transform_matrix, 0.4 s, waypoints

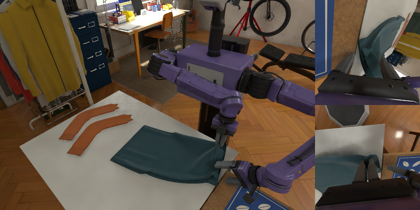R 302 199 899, 14 0 -99, -9 100 -2, 11. L 398 272 855, -1 -79 -62, 9 -62 78, 76. Base. Camera 904 400 1567, -58 -54 -60, -65 76 -5
right matrix: -0.986 -0.087 0.144 0.302 -0.089 0.996 -0.004 0.199 -0.143 -0.017 -0.990 0.899; gripper: 0.011
left matrix: 0.995 0.094 -0.012 0.398 0.049 -0.616 -0.787 0.272 -0.082 0.782 -0.617 0.855; gripper: 0.076
base: 0.000 0.000 0.000

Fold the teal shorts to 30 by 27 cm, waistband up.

right matrix: -0.986 -0.088 0.143 0.302 -0.089 0.996 -0.005 0.200 -0.142 -0.018 -0.990 0.904; gripper: 0.006
left matrix: 0.995 0.094 -0.013 0.367 0.047 -0.605 -0.795 0.253 -0.082 0.790 -0.607 0.852
base: 0.000 0.000 -0.001
